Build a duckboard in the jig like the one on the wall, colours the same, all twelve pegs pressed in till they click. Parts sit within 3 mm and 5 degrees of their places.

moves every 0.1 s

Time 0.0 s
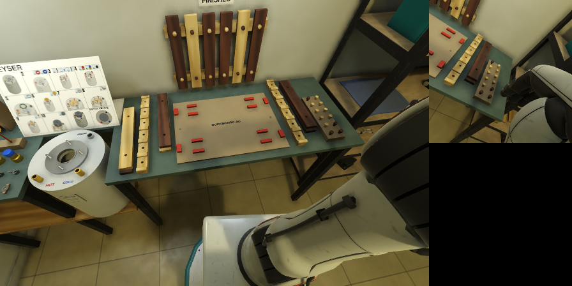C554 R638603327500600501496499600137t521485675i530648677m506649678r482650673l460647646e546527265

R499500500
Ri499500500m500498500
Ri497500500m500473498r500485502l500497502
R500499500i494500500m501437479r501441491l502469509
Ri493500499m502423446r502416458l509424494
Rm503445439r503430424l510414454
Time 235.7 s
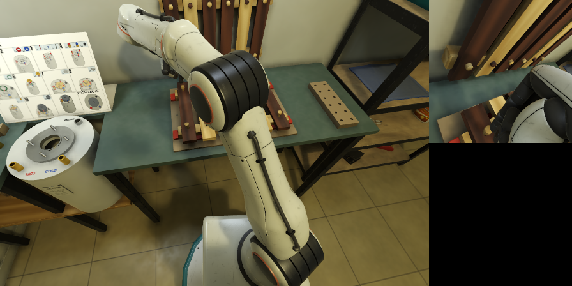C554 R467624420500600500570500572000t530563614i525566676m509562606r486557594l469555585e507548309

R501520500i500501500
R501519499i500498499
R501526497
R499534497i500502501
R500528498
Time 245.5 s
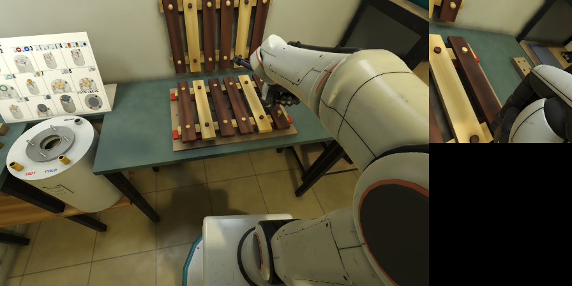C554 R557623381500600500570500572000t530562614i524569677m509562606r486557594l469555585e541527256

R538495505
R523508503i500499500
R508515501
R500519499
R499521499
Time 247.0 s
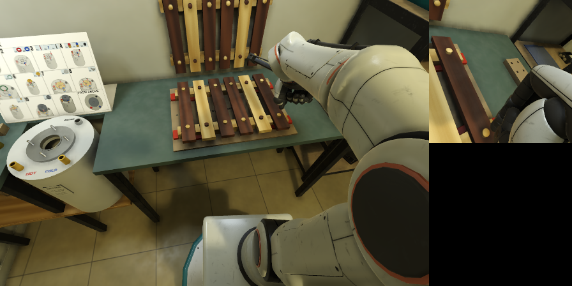C554 R565623382500600500570500572000t530562614i525568677m509562606r486557594l469555585e540527257

R500500500
hold
R501497499
R505486500
R512474502
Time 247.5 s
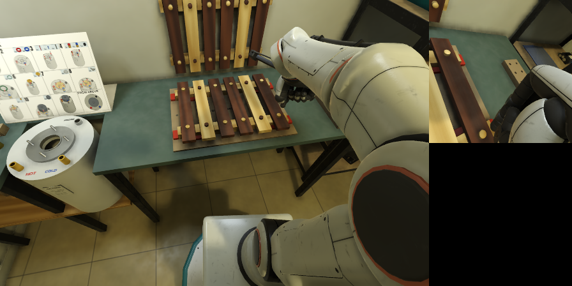C554 R566619383500600500570500572000t530563614i525568677m509562606r486557594l469555585e540527256

R526471505
R539476506
R547480508
R548482508500500500500
R546483507
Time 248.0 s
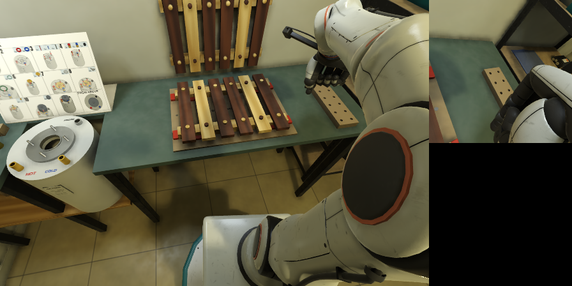C554 R588607387499600500569501572000t530563614i525568677m509562606r486557594l469555585e539527261

R542484507
R532488505
R522492503
R510496501
R503499500
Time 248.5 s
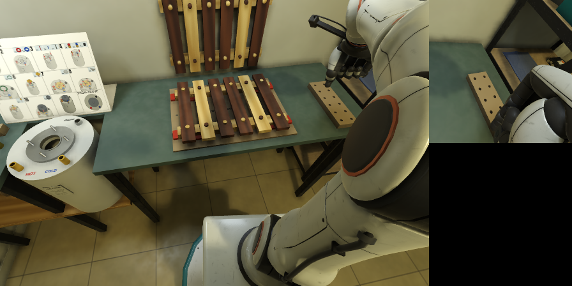C554 R601603389499600500569501572000t530563614i525568677m509562606r486557594l469555585e542527267

hold
hold
hold
hold
R499499499
hold
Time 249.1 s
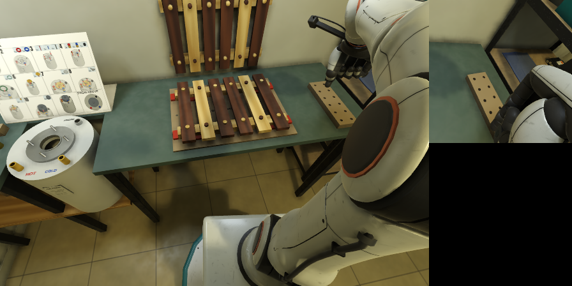C554 R601603389500600500570500572000t530563614i525568677m509562606r486557594l469555585e542527267

hold
hold
Rt500500503i499504501m500500501
Rt499499521i498523505m499501516r500499507l500499501
Rt496477552i500544506m498515544r499503536l501496520
Rt493438558i503564501m497555565r497531568l498514554
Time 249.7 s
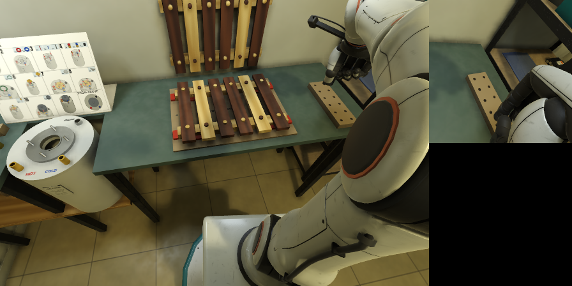C554 R601602389500600500570500572000t528560639i523591682m508563626r486555606l469552590e542527267

Rt494429537i506555495m498582552r495579568l491560566
Rt496448510i506535494m499570525r496580540l490588540
Rt499476497m500533504r500553509l494574506
Rt499491498i501505499m500511499r501522498l501531493
Rr501513498l501513494
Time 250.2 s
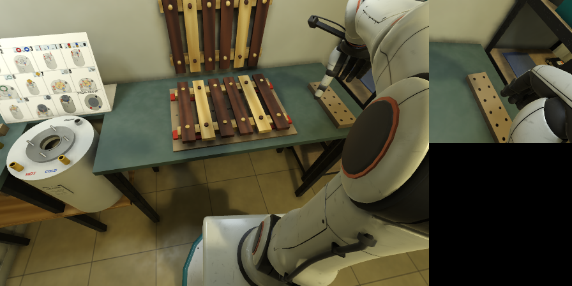C554 R601602389500600500570500572137t521485675i530648677m505647678r482643673l461640650e542527267

hold
hold
hold
hold
hold
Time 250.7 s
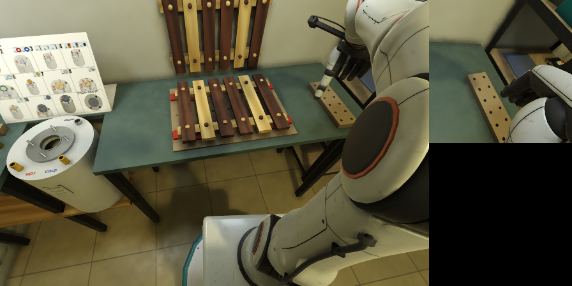C554 R601602389500600500570500572137t521484675i530647677m505649678r482650672l460646647e542527267

hold
hold
hold
hold
hold
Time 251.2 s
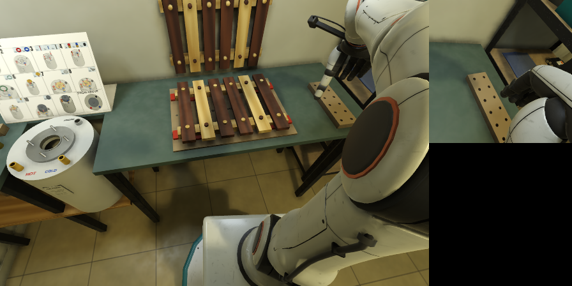C554 R601602389500600500570500572137t521484675i530647677m505649678r482650672l460646647e542527267

done
